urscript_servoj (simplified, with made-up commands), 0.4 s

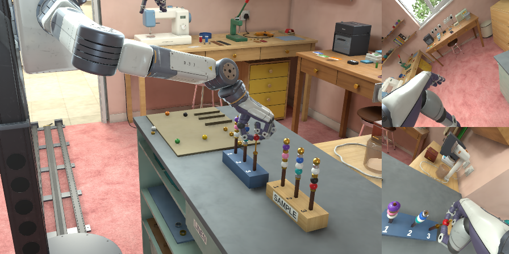R joints 47 85 -64 97 58 -43 44, 519 -536 129, 1 0 -100, 95 -30 1, 5, tips 18 32 106, 18 60 107, 7 44 64, -10 42 57, -22 41 53. L joints 79 74 -51 117 69 -96 52, 500 375 385, 0 0 -100, -96 -29 0, 96, tips 15 12 123, 21 -106 124, 4 -106 125, -13 -107 122, -28 -104 102. Torso joints 761. Base. Camera -22 -1452 591, 33 87 -37, 93 -36 0
right: servoj([0.8168, 1.4874, -1.1181, 1.6943, 1.0179, -0.7447, 0.7690])
right: rq_move(243)
right: set_thumb([0.018, 0.032, 0.106])
right: set_index([0.018, 0.060, 0.107])
right: set_middle([0.007, 0.044, 0.064])
right: set_ring([-0.010, 0.042, 0.057])
right: set_little([-0.022, 0.041, 0.053])
left: servoj([1.3861, 1.2846, -0.8955, 2.0434, 1.2026, -1.6754, 0.9149])
left: rq_move(0)
left: set_thumb([0.015, 0.012, 0.123])
left: set_index([0.021, -0.106, 0.124])
left: set_middle([0.004, -0.106, 0.125])
left: set_ring([-0.013, -0.107, 0.122])
left: set_little([-0.028, -0.104, 0.102])
set_torso([0.761])
set_base([0.000, 0.000, 0.0000])

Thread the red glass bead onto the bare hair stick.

right: servoj([0.7996, 1.4759, -1.1270, 1.6821, 0.9949, -0.7225, 0.7869])
right: rq_move(253)
right: set_thumb([0.018, 0.034, 0.105])
right: set_index([0.019, 0.056, 0.106])
right: set_ring([-0.010, 0.041, 0.058])
right: set_little([-0.021, 0.041, 0.053])
set_base([0.000, 0.000, -0.0001])
